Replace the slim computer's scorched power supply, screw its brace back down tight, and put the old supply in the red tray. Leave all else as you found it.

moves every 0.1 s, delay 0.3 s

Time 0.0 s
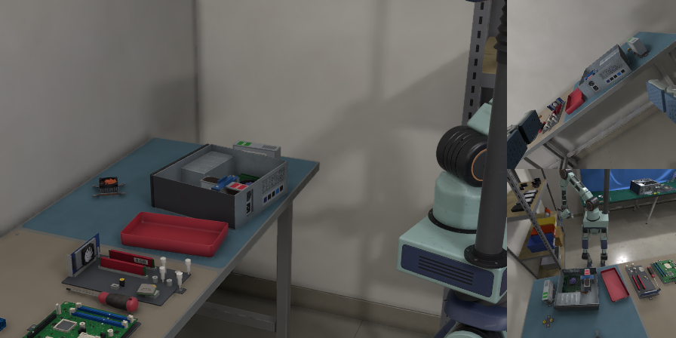C523 R630688705406507533533543584138e677600662

hold
R500497500
R500491500e500491500
R500483500e501483500
R500477500e499477500
R500475500e497476499
R500476500e498477499
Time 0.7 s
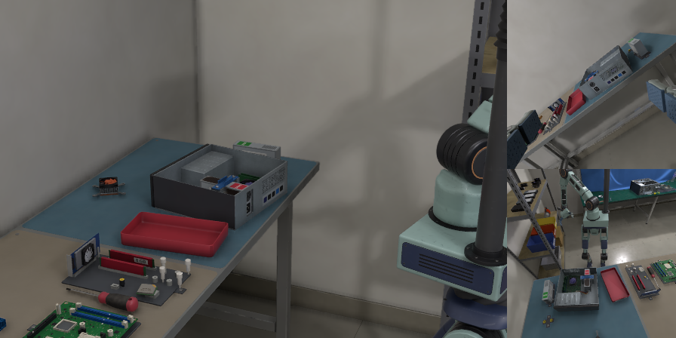C523 R630684705406507533533543584138e677598662

R500480500e500480500
R500481500e501481500
R500482500e502482501
R500487500e504486502
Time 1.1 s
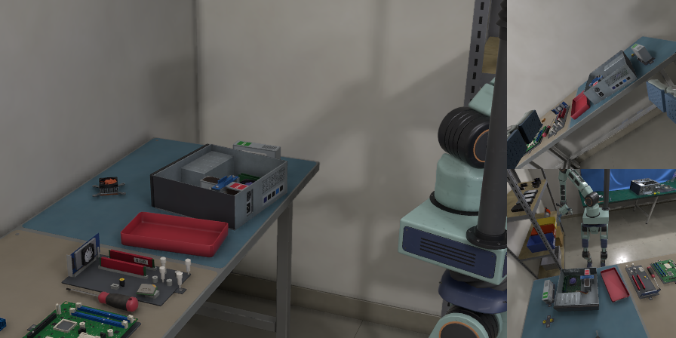C523 R630674705406507533533543584138e676588662

Re504494502
hold
hold
hold
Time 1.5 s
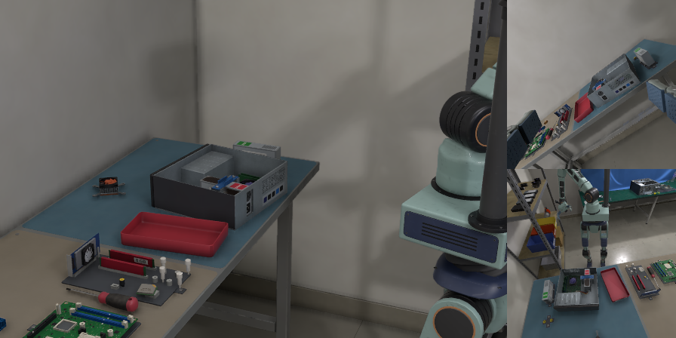C523 R630668705406507533533543584138e677580662

R500499500
B501500500
B509497500
B521493500
B534489500
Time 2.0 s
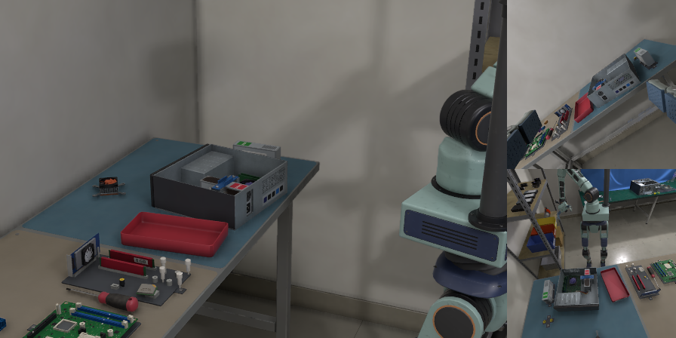C523 R630668705406507533533543584138e677580662

B545486500
B553483500
B557482500
B560481500
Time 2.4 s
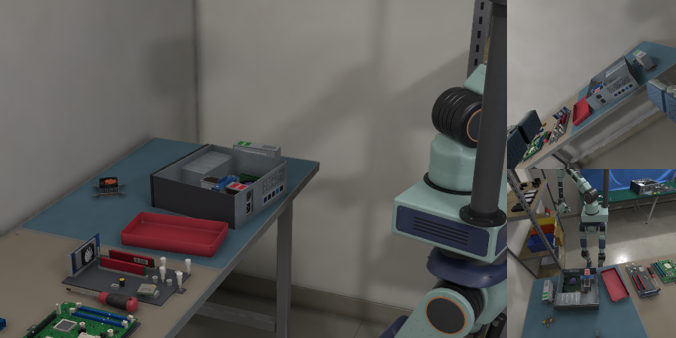C523 R626668712406507533533543584138e672580669

B557482499
B553483499
B545486500
B534489500
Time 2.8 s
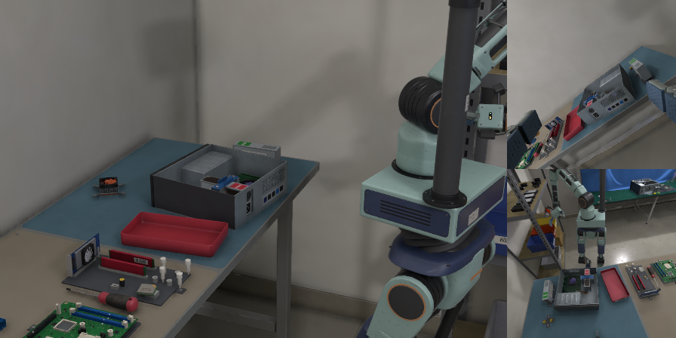C523 R611668733406507533533543584138e658580690

B523493500
B510497500
hold
hold
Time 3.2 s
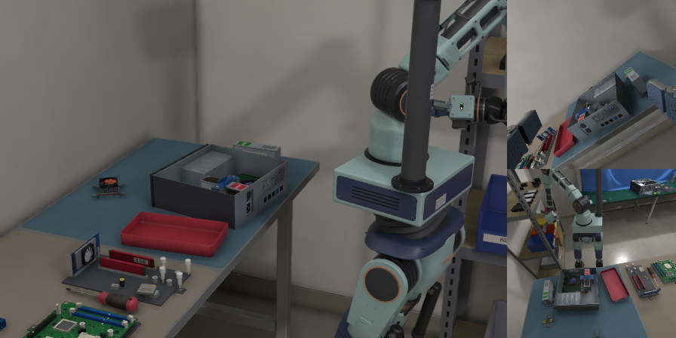C523 R599668750406507533533543584138e646580707

hold
hold
hold
hold
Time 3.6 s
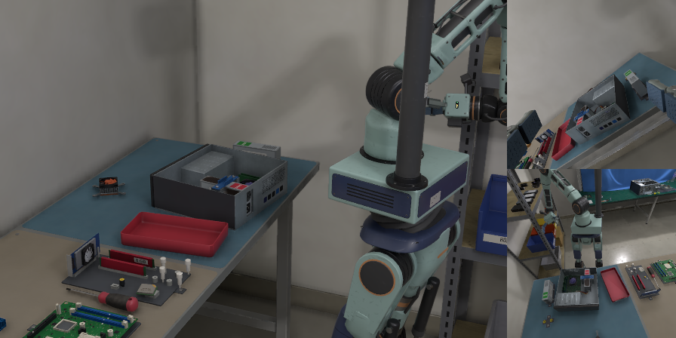C523 R598668752406507533533543584138e645580709

hold
R499500500500499500500
R497500500500498500500
R495501499501497499500
R493501499501496499500
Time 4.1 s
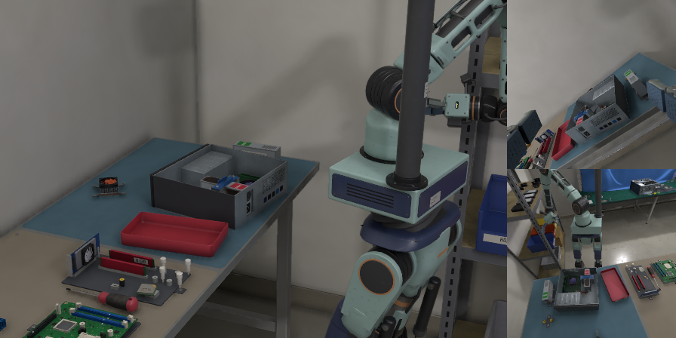C523 R598668752406507533533543584138e645580709

R491501498501494499500
R488501498501493499500e493499512
R486501498501492498500
R484501497502490498500
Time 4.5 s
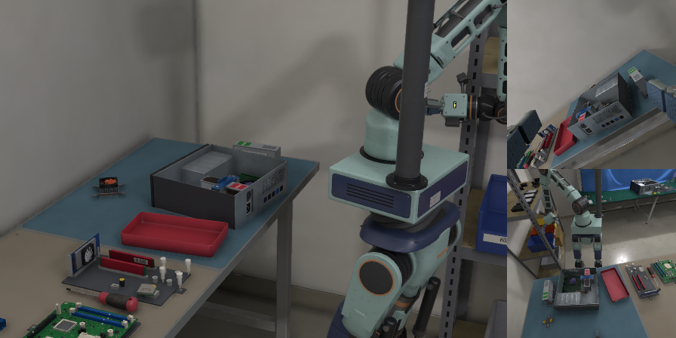C523 R595668752404507528529541586138e644580711

R484502495502488498500
R483503494502487498500e489499518
R481503493502486497500e485498520
R479502493503485497500e484498519
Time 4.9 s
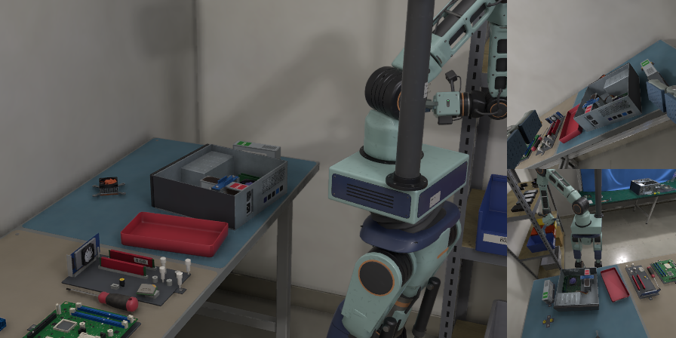C523 R589669751402509515518539591138e641579715

R479502491503484498500e484498519
R479503490503483498500e482499520
R479504488504481497500e479499521
R479504487504480497500e477498521
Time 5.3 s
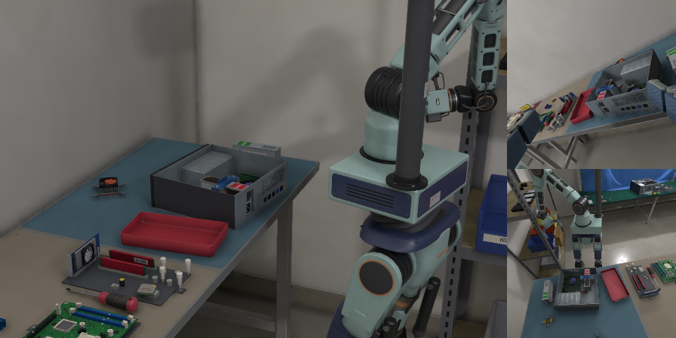C523 R581670748401513494499535594138e635579723

R480504486504479498500e475498521
R481504485505478498500e473498520
R482504484505477498500e470498518
R483505484505476498500e468498518
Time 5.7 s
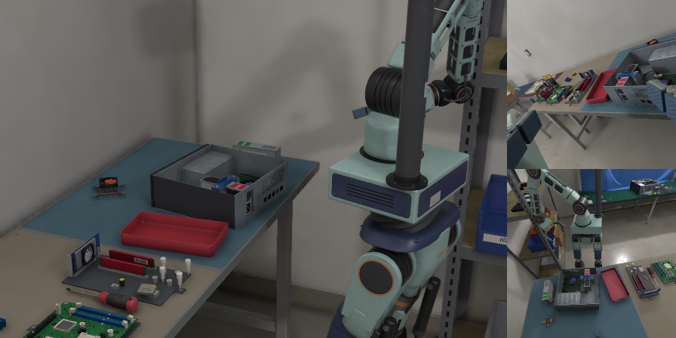C523 R572671742407518467473530591138e627578732

R484505484505476498500e466498516
R485505484506475498500e464497514
R487505484506473499500e462497513
R488505485506472500500e460498511
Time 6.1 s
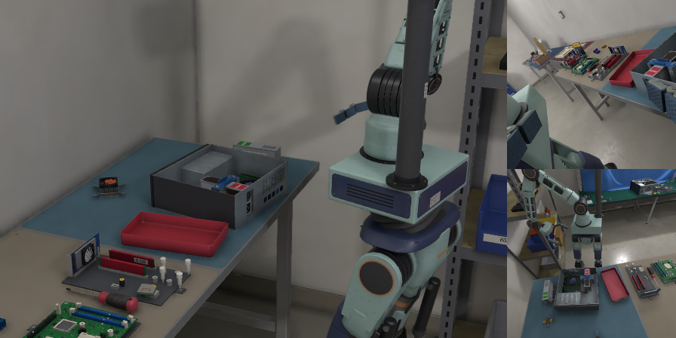C523 R564673735425523438443525579138e614578741

R490505486506472500500e459498508
R490505486506471500500e457497505
R491505487506470500500e455497503
R492505490506470500500e456497499
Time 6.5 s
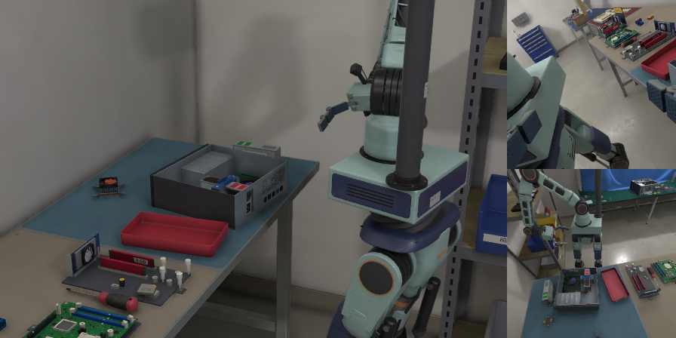C523 R559676729455531416417520552138e598577746

R492505492506470500500e455497496
R491505494506469501500e454497492
R490504496506469502500e456497488
R489503497505469502500e457498485
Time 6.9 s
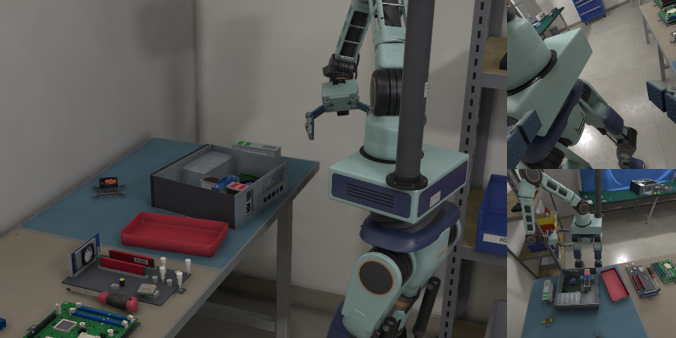C523 R555678724496539408402517512138e579576748

R488503498505468502500e457498482
R485503499505467502500e458497479
R482502500505467502500e460497475
R479501500505467503500e463497472
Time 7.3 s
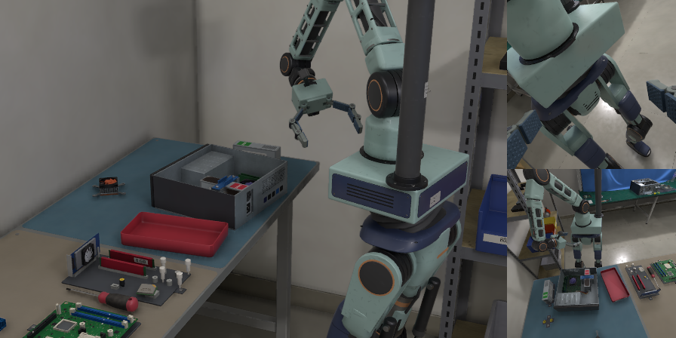C523 R551679722536546419407515467138e560575743

R476501500505468503500e466497469
R474500499504468503500e468497467
R471499497504467503500e470498464
R468498495504468503500e474497463
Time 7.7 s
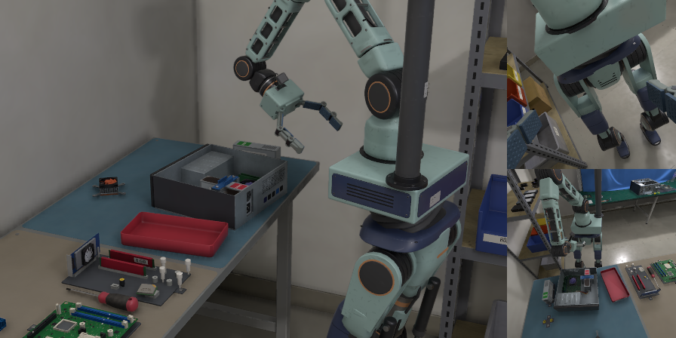C523 R542680723568553449433516427138e542574733

R466498493504469504500e478497462
R463499491503468504500e481497461
R459500489501467505500e483498459
R456501487500467505500e487498459
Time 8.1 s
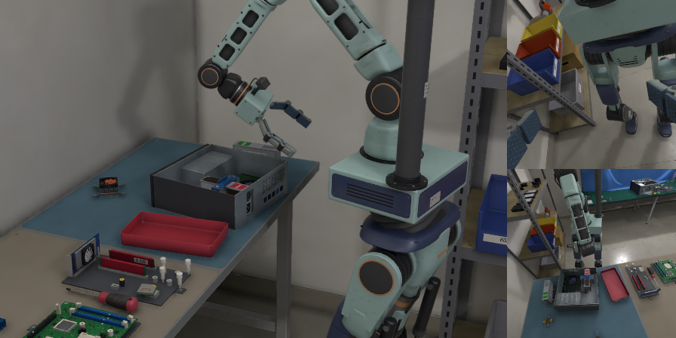C523 R529680721581558490474519405138e529573718

R455501485498466506500e491497460
R453501481497465505500e495497461
R450502476495464505500e498497461
R449503471494464504500e500497461
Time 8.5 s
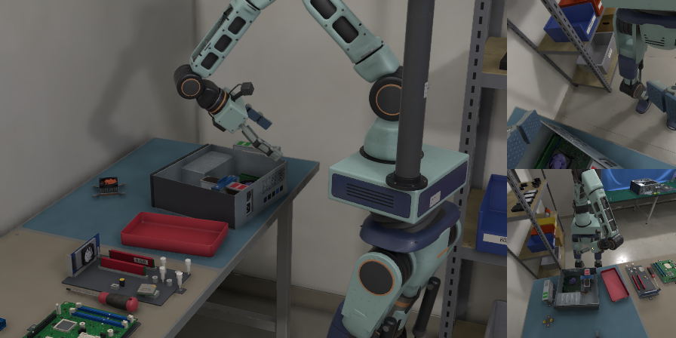C523 R511680717572563529521520404138e521572700

R451502467494464503500e503497463
R453501462495463501500e505497465
R454499457495463500500e507497466
R457497453496464500500e509497467
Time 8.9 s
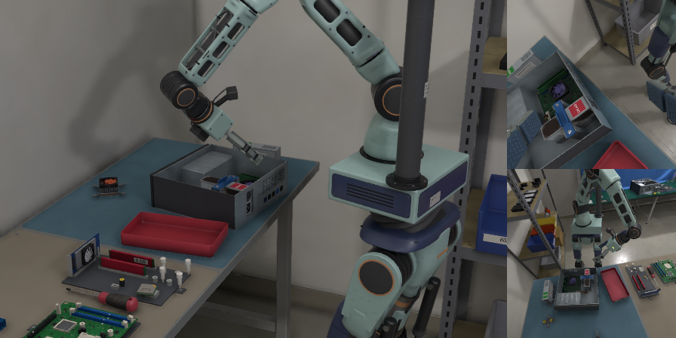C523 R489680706544570556566516427138e520571683

R461496450497465500500e511497469
R466495449498467499500e512497472
R469494445498467499500e513497473
R474494446499469499500e514497476
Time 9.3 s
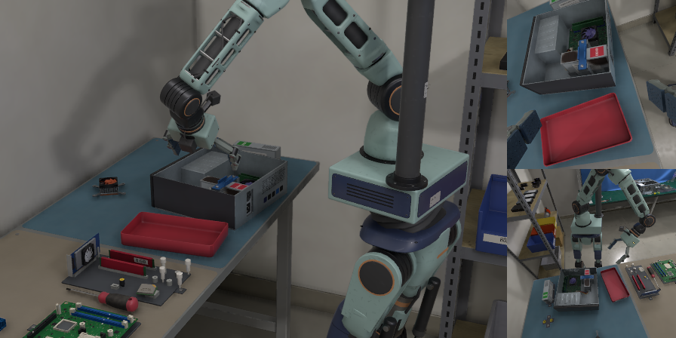C523 R470680687511574566595512471138e522570668

R478493444500469499500e514497477
R482492446501471499500e514498479
R485492447502473499500e514498481
R489492448502475500500e514499483
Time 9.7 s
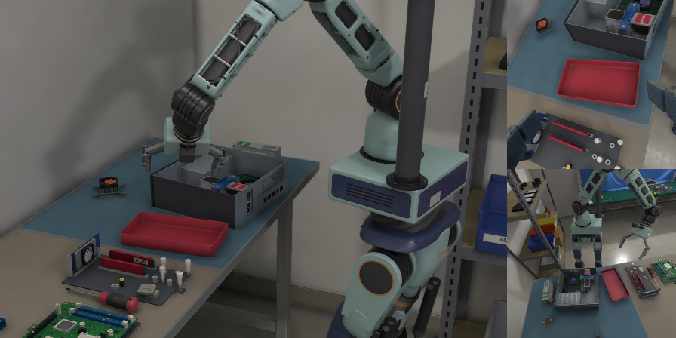C523 R457677664481575563598509519138e527569657

R493492451502477500500e513498485
R495491453502478500500e513498487
R497492457502480500500e512498488
R499493460502482500500e512499489
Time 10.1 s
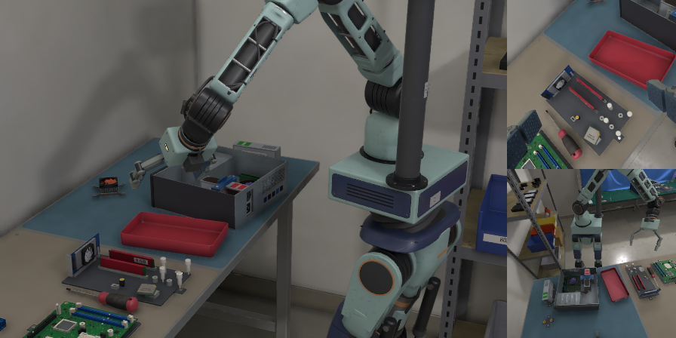C523 R451674641459574553583506556138e533569648

R501493464502484500500e510499491
R502494468502486500500e509499493
R502495473502488501500e508499493
R502496477502490501500e507499495
